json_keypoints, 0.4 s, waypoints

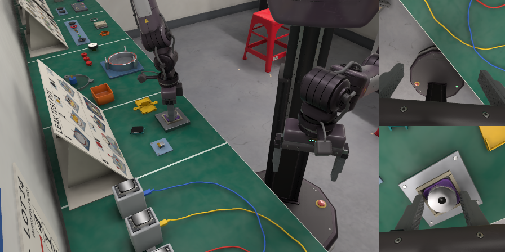R 115 -432 839, 0 -1 -100, -95 -32 0, 53. L 444 -1 989, 0 0 -100, 0 -100 0, 110. Base. Camera 971 -82 1517, -74 -25 -63, -28 96 -5
{"right": {"points": [114.2, -431.4, 959.4, 149.1, -420.6, 839.5, 79.9, -443.7, 839.4]}, "left": {"points": [443.8, -1.0, 1108.7, 443.6, -65.8, 988.6, 443.6, 64.2, 988.8]}, "base": [0.0, 0.0, 0.000]}

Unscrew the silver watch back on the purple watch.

{"right": {"points": [113.9, -431.9, 958.7, 137.3, -424.6, 838.7, 90.7, -440.6, 838.7]}, "left": {"points": [444.0, -1.1, 1108.6, 443.7, -65.8, 988.5, 443.7, 64.2, 988.8]}}
